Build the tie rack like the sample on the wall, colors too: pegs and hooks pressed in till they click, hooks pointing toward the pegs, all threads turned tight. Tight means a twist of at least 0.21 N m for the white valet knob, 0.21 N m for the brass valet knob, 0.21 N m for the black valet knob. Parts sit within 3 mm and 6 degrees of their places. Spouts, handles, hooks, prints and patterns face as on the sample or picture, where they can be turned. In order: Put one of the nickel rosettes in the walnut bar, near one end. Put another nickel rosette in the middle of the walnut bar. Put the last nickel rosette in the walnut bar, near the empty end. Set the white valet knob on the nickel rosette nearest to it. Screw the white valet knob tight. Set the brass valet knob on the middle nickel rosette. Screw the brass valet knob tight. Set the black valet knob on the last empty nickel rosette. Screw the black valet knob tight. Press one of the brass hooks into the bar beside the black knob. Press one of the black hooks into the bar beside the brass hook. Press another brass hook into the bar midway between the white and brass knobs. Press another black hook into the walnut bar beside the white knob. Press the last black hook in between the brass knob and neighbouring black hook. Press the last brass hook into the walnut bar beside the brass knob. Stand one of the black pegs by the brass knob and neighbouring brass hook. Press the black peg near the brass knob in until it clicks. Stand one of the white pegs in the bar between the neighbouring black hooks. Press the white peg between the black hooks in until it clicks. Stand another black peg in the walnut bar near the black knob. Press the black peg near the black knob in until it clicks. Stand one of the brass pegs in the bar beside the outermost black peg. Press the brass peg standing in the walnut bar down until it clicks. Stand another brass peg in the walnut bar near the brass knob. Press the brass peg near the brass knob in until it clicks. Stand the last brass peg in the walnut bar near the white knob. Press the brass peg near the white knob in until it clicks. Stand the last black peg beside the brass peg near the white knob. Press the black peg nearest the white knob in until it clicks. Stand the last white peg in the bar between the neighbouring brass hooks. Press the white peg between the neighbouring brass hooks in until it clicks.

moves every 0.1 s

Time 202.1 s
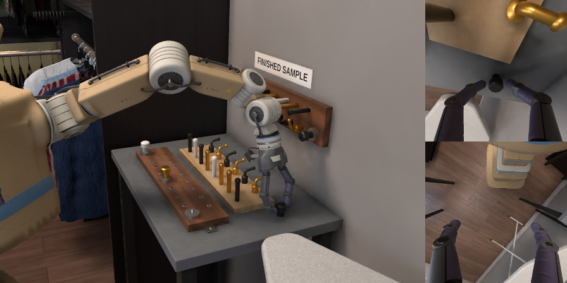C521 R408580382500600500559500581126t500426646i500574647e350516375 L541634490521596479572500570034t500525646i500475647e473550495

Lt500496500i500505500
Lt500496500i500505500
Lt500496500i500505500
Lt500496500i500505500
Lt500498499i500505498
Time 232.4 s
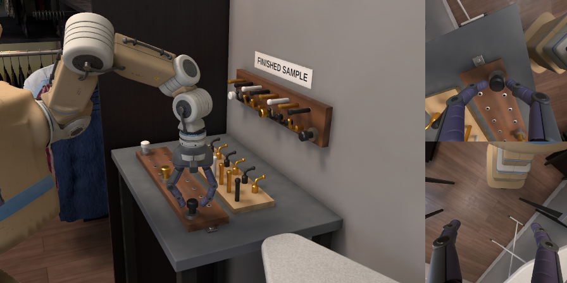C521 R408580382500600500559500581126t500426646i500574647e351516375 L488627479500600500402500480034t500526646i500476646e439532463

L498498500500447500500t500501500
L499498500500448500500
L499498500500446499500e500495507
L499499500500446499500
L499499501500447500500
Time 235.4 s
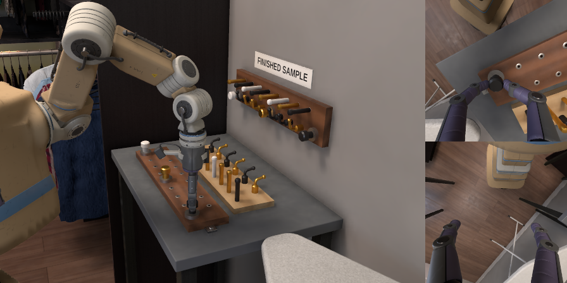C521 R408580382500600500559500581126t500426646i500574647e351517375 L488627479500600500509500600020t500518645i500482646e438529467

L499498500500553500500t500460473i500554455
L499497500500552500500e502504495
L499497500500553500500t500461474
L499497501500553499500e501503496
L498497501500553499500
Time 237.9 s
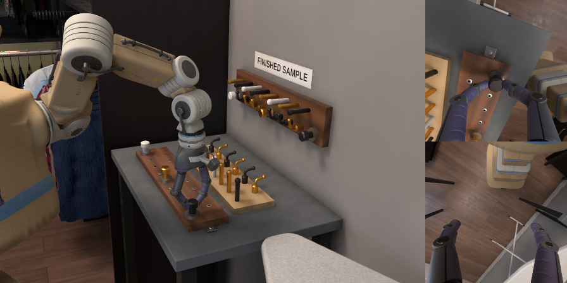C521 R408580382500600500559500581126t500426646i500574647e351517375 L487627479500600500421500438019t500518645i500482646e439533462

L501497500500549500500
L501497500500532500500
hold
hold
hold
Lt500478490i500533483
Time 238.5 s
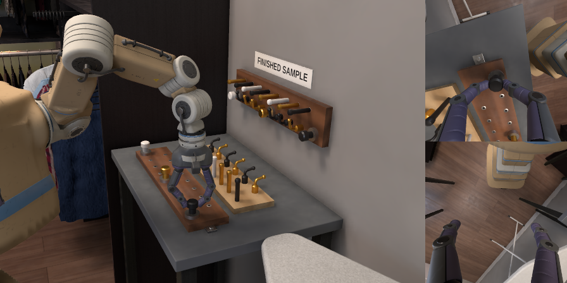C521 R408580382500600500559500581126t500426646i500574647e351516375 L488627479500600500402500481019t500518645i500482646e439534461

L500497500500497500500t500501500i500501500
L500497500500494500500t500502500i500498500
L500497500499488500500t500503500i500496500
L499498500500473499500t500505500i500493500
L499498500500458499500t500505500e499495505
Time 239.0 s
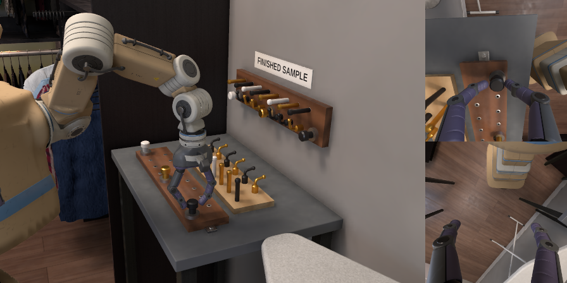C521 R408580382500600500559500581126t500426646i500574647e351516375 L488626479500600500412501452031t500524646i500477646e439533462

L499498500500452500500t500505500
L498499500500450500500t500501500
L498499500500451500500e500495506
L499498500500450500500t500496500i500505500
L499498500500450500500t500496500
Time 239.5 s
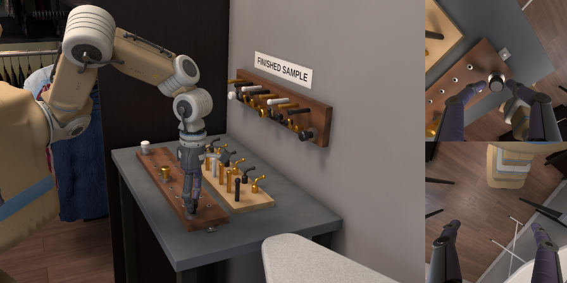C521 R408580382500600500559500581126t500426646i500574647e351516375 L488626479500600500487500401033t500525646i500476647e438530465

L499499500500454499500t500496500i500505500
L498499500500473499500t500496500i500505500
L498498500500495500500t500496500i500505500e501498503
L499498500500507500500t500496500i500502500e502500502
L499499500500515500500t500494498i500511496
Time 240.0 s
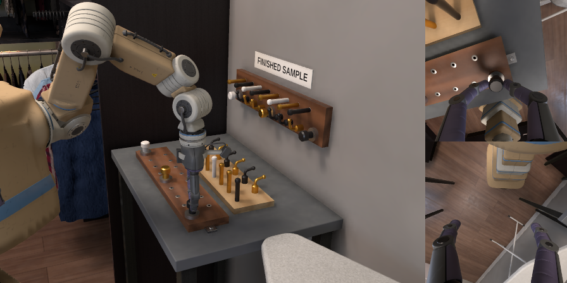C521 R408580382500600500559500581126t500426646i500574647e351516375 L488626479500600500512500401024t500521646i500480647e438529467

L499499500500523500500t500477490i500535482
L499498500500530500500t500464478i500551462
L499498500500533500500t500460474i500554455
L498498500500531500500t500460473i500554455e501502498
L498498501500519500500t500461474
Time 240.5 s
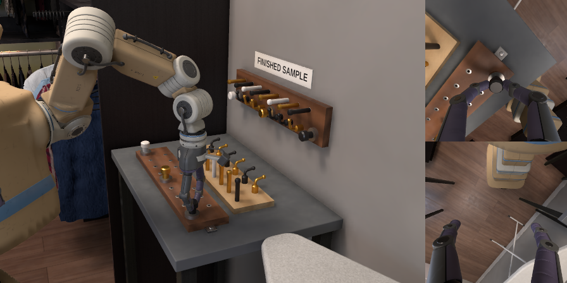C521 R408580382500600500559500581126t500426646i500574647e351516375 L488627479500600500461500408020t500518645i500482646e438530465

hold
hold
L498497501500523500500
L498497501500542500500
L497497502500531500500
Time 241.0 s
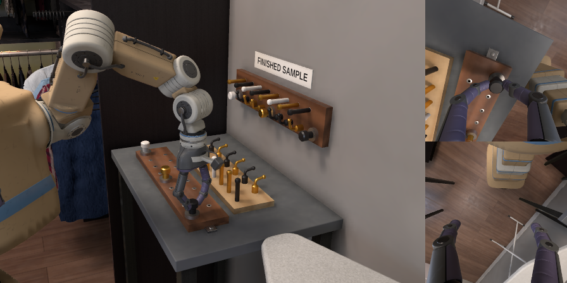C521 R408580382500600500559500581126t500426646i500574647e350516375 L488627479500600500429500429019t500518645i500483646e438532463

hold
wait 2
Lt500478490i500533483
Lt500499500i500501500
Lt500502500i500498500
Lt500504500i500496500
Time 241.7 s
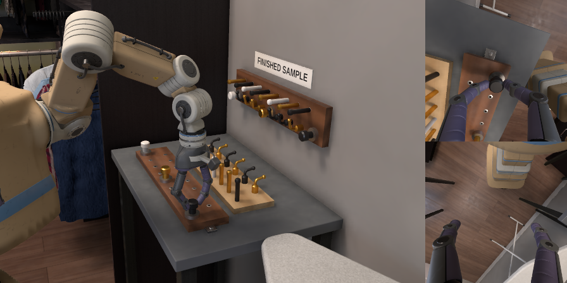C521 R408580382500600500559500581126t500426646i500574647e350516375 L488626479501600500426500432024t500521645i500480647e438532463

Lt500506500i500493500
Lt500508500i500492500
Lt500504500i500494500
Li500498500
L499494500t500496501i500504500
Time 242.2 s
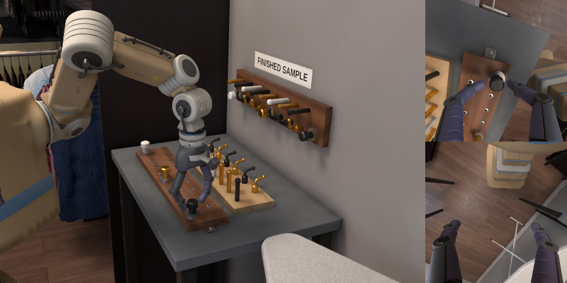C521 R408580382500600500559500581126t500426646i500574647e351516375 L488626479500600500426500433039t500528645i500473646e438532463

L499486500
L505478505500498500500t500496500i500504500
L514472514500495500500t500496499i500507499e507488522
L524475522500493500500t500488496i500517494e516490529
L531483529500491500500t500500501i500500501
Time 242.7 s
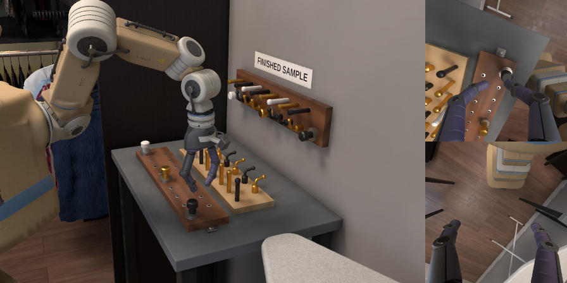C521 R408580382500600500559500581126t500426646i500574647e351516375 L494616484500600500431500428022t500520645i500482645e440527471

L535491532500490500500t500503501i500495501
L536495533500490500500i500491503
L537498533500490499500
L536500532500490499500
L534504531500490499500
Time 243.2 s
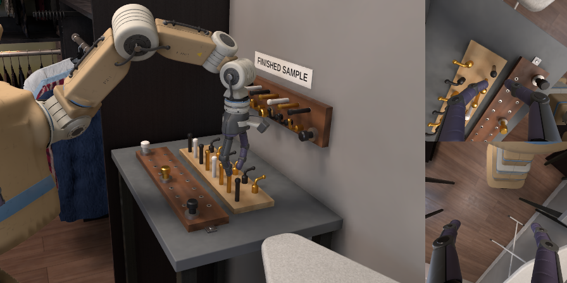C521 R408580382500600500559500581126t500426646i500574647e350516375 L515614502499600500445499416029t500523646i500478647e458531490

L533508530501491499500
L526511523501493499500
L516513514500495499500
L507511506
hold
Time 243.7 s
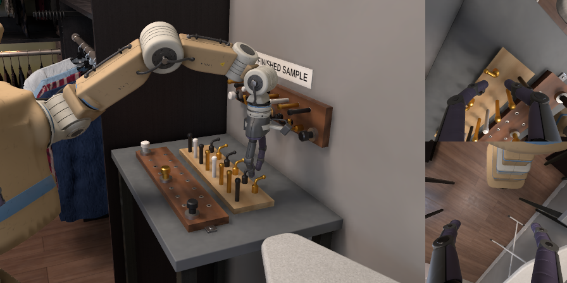C521 R408580382500600500559500581126t500426646i500574647e350516375 L527620512499600500455499410029t500523646i500478647e468541503

hold
hold
hold
L498507499
L499515499
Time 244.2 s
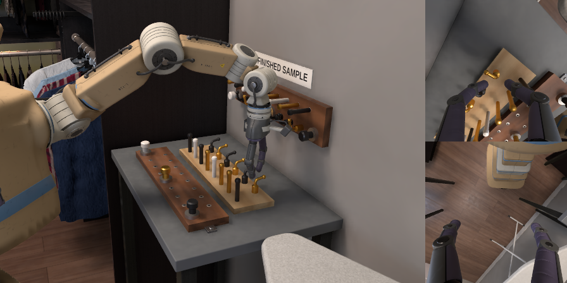C521 R408580382500600500559500581126t500426646i500574647e350516375 L527622512500600500455500411029t500523646i500478647e468541502

L499520499
L499520500
L498515500
L497509500e502503499
L498503499
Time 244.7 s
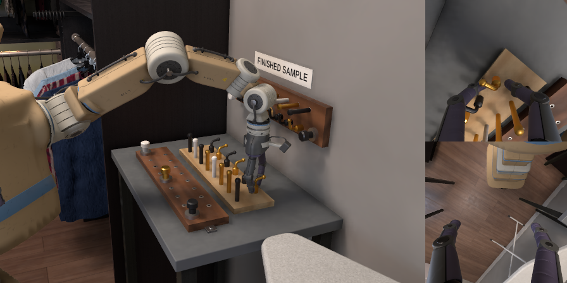C521 R408580382500600500559500581126t500426646i500574647e350516375 L528632512500600500455500411029t500523646i500478647e471545500

hold
hold
Lt500495500i500505500
hold
Li500505500
Lt500496500i500505500
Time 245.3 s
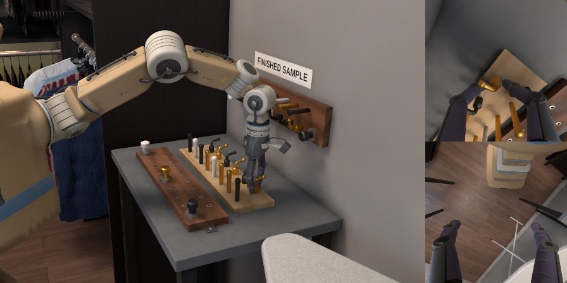C521 R408580382500600500559500581126t500426646i500574647e350516375 L528632512500600500455500411020t500519646i500482647e471545500

Lt500496500i500505500
Lt500496500i500505500
Lt500500501i500501500
Lt500485493i500524488
Lt500469482i500543470
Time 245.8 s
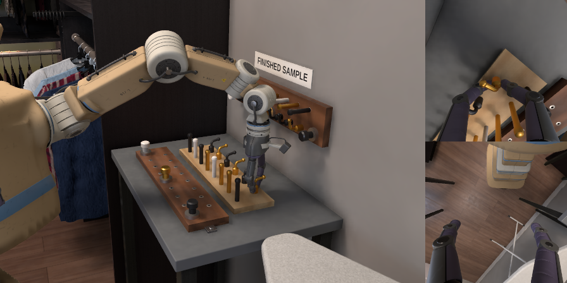C521 R408580382500600500559500581126t500426646i500574647e350516375 L528632512500600500455500411012t500515646i500486646e471545500

Lt500460471i500552453
L498497500
L498494500t500462473i500552454
L498491500t500463474
L499485500
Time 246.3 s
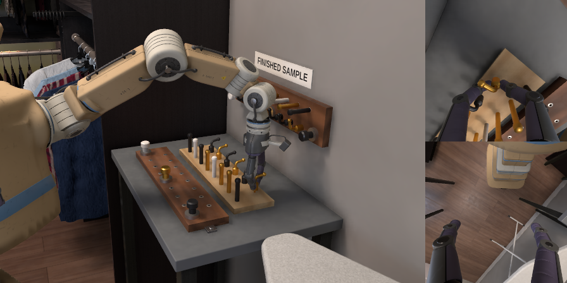C521 R408580382500600500559500581126t500426646i500574647e350516375 L528630512500600500455500411010t500513644i500486646e470544500

L497478499
L489469495
L480463491501500500500
L469469486
L459479481501499500500
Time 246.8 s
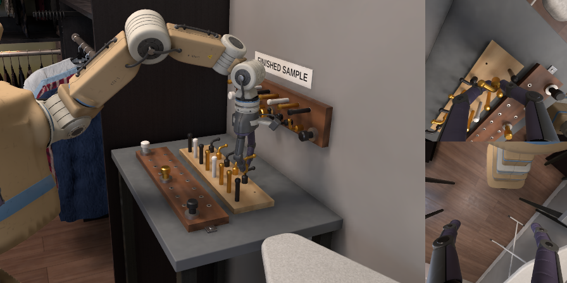C521 R408580382500600500559500581126t500426646i500574647e350516375 L518615508501600501455501410010t500513644i500486646e461533495

L454488479e467479465
L452493478501500500500e465483465
L452498478501500500500
L453502479
L453507479501499501500
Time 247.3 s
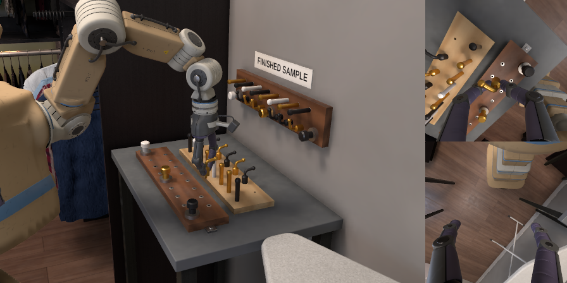C521 R408580382500600500559500581126t500426646i500574647e351516375 L493614496502600502456503410010t500513644i500486646e441525476

L458510481
L470513486
L483514493
L493509498
L498502500
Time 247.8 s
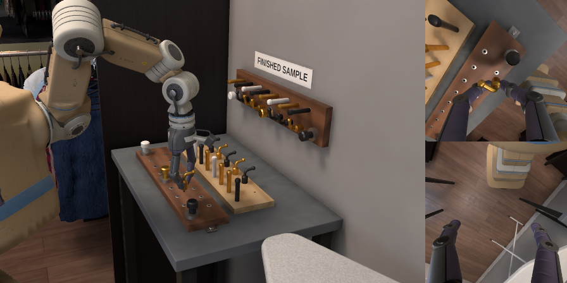C521 R408580382500600500559500581126t500426646i500574647e351516375 L482620491501600503457503410010t500513644i500486646e433527466

hold
hold
L499508500500499500500e506502501
L500517500500497500500
L500519501
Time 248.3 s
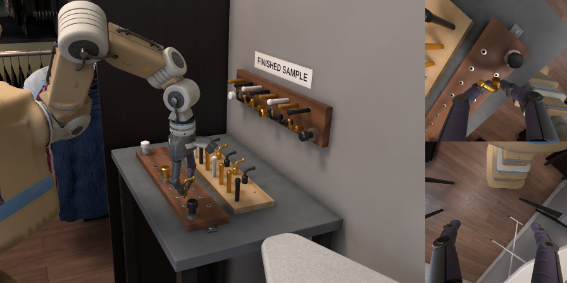C521 R408580382500600500559500581126t500426646i500574647e351516375 L482625491501600503459503409010t500513644i500486646e436528466

L500515501
L499509501
L499504500
L498502500
L499501500500500499500
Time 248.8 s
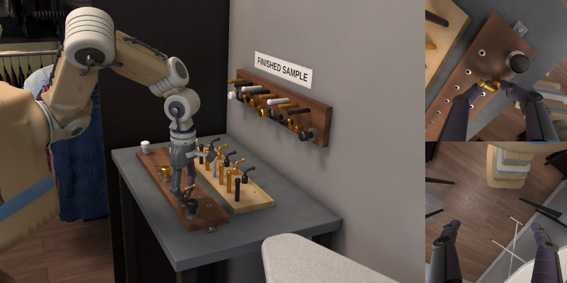C521 R408580382500600500559500581126t500426646i500574647e351516375 L482630492501600503459503409010t500513644i500486646e439531465

L499500500
hold
hold
L499503500
L499506500
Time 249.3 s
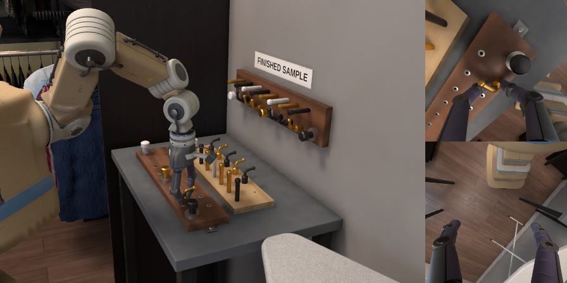C521 R408580382500600500559500581126t500426646i500574647e351516375 L482631491502600503459503409010t500513644i500486646e439531464

L499507501
L499507500
L499509500
L500510501
hold
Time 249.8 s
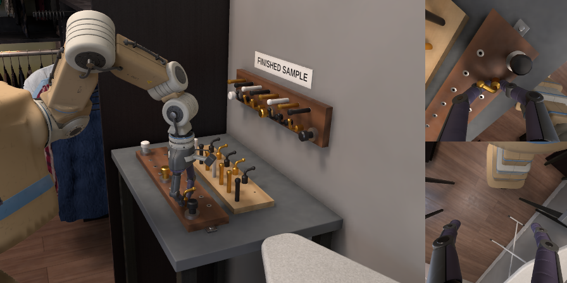C521 R407580381500600500559500581126t500426646i500574647e351516375 L482632491502600503459504409009t500512644i500486645e440532464

L500508501
L500504501
L500500501
L500498501
L500497501
hold
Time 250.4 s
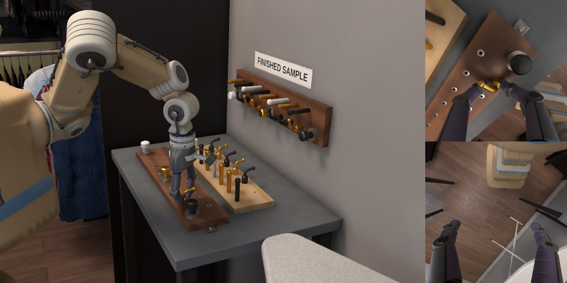C521 R408580382500600500559500581126t500426646i500574647e351517375 L482631492501600503459503409010t500513644i500486646e440532464

hold
L500498500t500479489i500532482
L500499500t500500499i500501500
Lt500502500i500498500
L500497500t500504500i500497500
L499489500t500506501i500494500
L499479501500498500500t500508501i500493500e490489507
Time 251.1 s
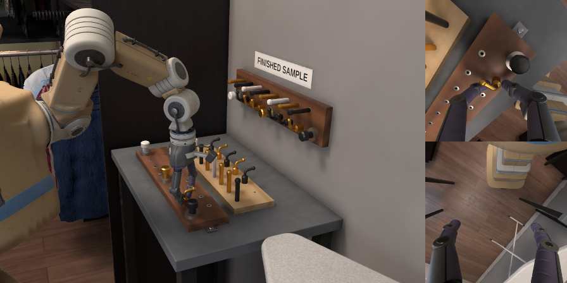C521 R408580382500600500559500581126t500426646i500574647e351516375 L482629492502600503460503409021t500519645i500481646e439531464

L501470503500487500500t500505501i500495500
L504467505500475500500
L510473510499465500500
L515481515499459500500
L517488517500457500500e514494524
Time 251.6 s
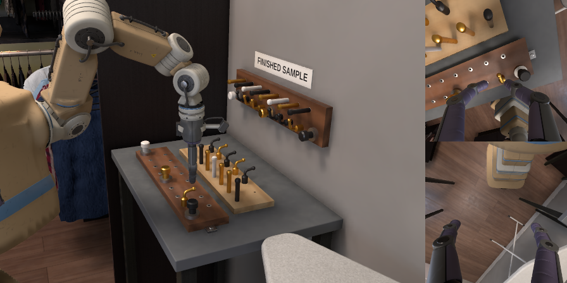C521 R408580382500600500559500581126t500426646i500574647e351516375 L488615497500600502516502401028t500523645i500478646e436524472

L518492517500456500500e514495525
L517494517500455500500
L516496516500456500500e517502517
L516497516500456499500e517503516
L516498516500457499500e514502519
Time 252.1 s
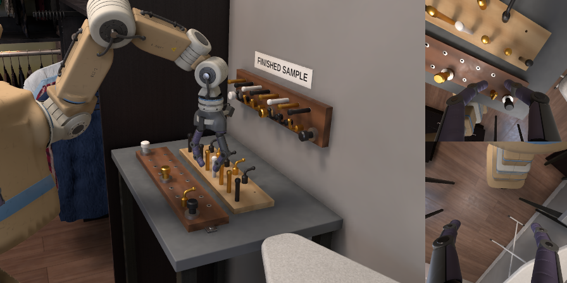C521 R408580382500600500559500581126t500426646i500574647e351516375 L498614506498600501584502446028t500523645i500478646e445523484

L516498516500456499500e512501523
L515498515500456499500
L515498515500456499500
L516498515501457499500e513506517
L516499516501455499500
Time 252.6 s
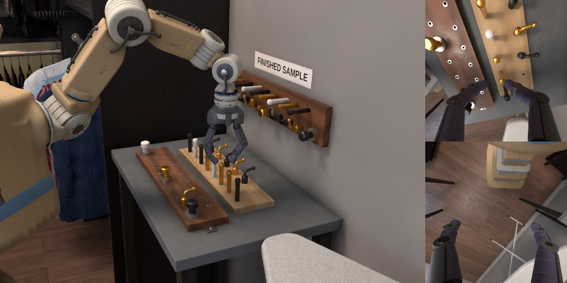C521 R408580382500600500559500581126t500426646i500574647e351516375 L508613514499600500597501525028t500523645i500478646e451524496

L516500516500456499500
L517501517500456499500
L517502517501456499500e514511518
L517504517501456500500e515513517
L517507517501458499500
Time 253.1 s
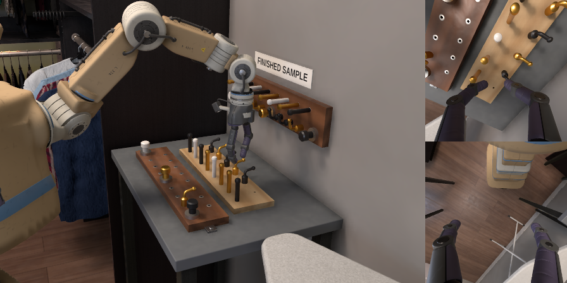C521 R408580382500600500559500581126t500426646i500574647e350516375 L518616523499600500546500589028t500523645i500478646e458529507

L513512513500463499500
L508513508500470499500
L503507504501483499500
hold
L498498500500499500500
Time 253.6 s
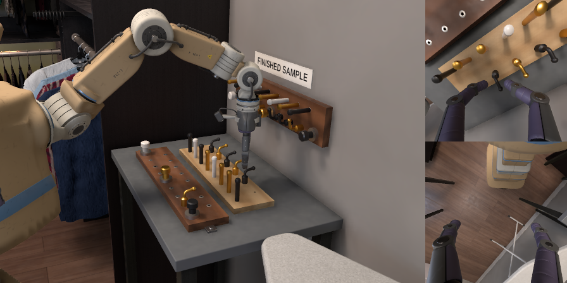C521 R408580382500600500559500581126t500426646i500574647e350516375 L522621527500600500511500599028t500523645i500478646e462533512

L498498500500500500500
L499500500
L499507499500504500500
L499514499500507500500
L499519500500505500500
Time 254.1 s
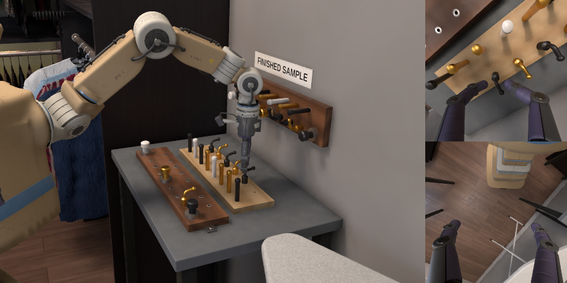C521 R408580382500600500559500581126t500426646i500574647e350516375 L522625527500600500517500599028t500523645i500478646e463534512

L499520500
L499515499
L498509499
L498504500500500499500
hold
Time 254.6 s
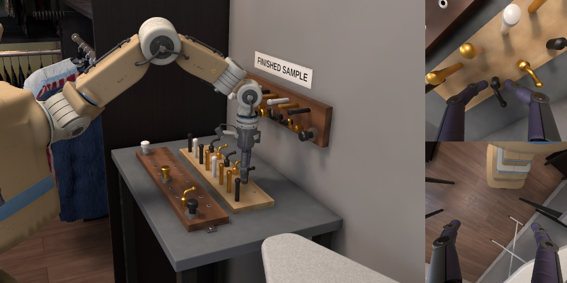C521 R408580382500600500559500581126t500426646i500574647e350516375 L522632527500600500518500598028t500523645i500478646e466538511

hold
Lt500496501i500504501
hold
Lt500496500i500504500
Lt500495500i500506500
Lt500495500i500506500
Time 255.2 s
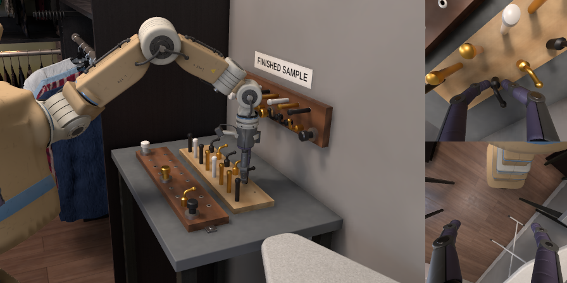C521 R408580382500600500559500581126t500426646i500574647e350516375 L522632527500600500518500598018t500517646i500483647e466538511

Lt500495500
Li500500499
Lt500484493i500525488
Lt500470482i500545470
Lt500461471i500555452
